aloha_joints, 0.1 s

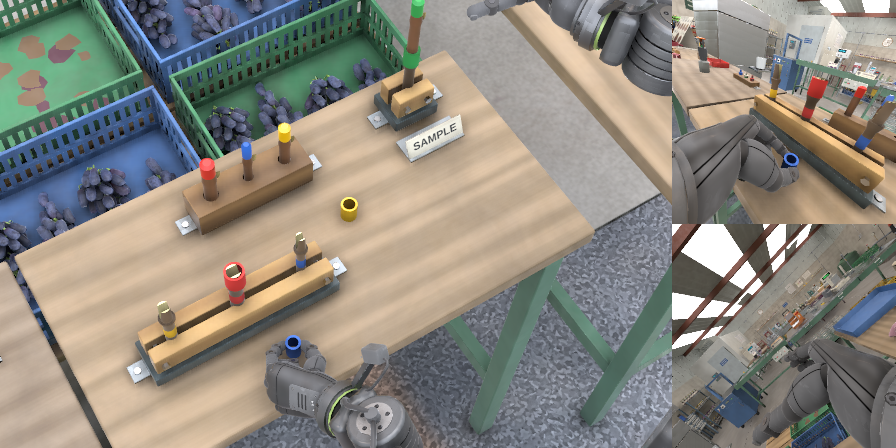R joints 41 65 -39 141 3 -62 157, 520 -188 451, 73 68 -5, 68 -73 1, 81, tips 13 -10 103, 18 89 104, 3 90 105, -11 90 102, -24 88 86. L joints 24 36 -69 100 -29 -54 152, 512 94 34, 55 -59 -60, -73 -68 0, 6, tips 13 -26 104, 13 -52 105, 6 -36 57, -8 -33 51, -17 -33 46. Torso joints 799. Camera 149 473 1238, 31 -39 -87, -76 -65 2
[0.411, 0.630, -1.207, 1.738, -0.510, -0.945, 2.660, 0.07, 0.013, -0.026, 0.104, 0.013, -0.052, 0.105, 0.006, -0.036, 0.057, -0.008, -0.033, 0.051, -0.017, -0.033, 0.046, 0.713, 1.131, -0.675, 2.463, 0.061, -1.084, 2.739, 1.00, 0.013, -0.010, 0.103, 0.018, 0.089, 0.104, 0.003, 0.090, 0.105, -0.011, 0.090, 0.102, -0.024, 0.088, 0.086, 0.799]

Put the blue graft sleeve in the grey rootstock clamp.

[0.487, 0.645, -1.212, 1.824, -0.394, -1.002, 2.571, 0.00, 0.014, -0.037, 0.100, 0.015, -0.039, 0.101, 0.006, -0.036, 0.054, -0.008, -0.033, 0.049, -0.017, -0.033, 0.045, 0.710, 1.132, -0.676, 2.463, 0.057, -1.082, 2.741, 1.00, 0.013, -0.010, 0.103, 0.018, 0.089, 0.104, 0.003, 0.090, 0.105, -0.011, 0.090, 0.102, -0.024, 0.088, 0.086, 0.800]
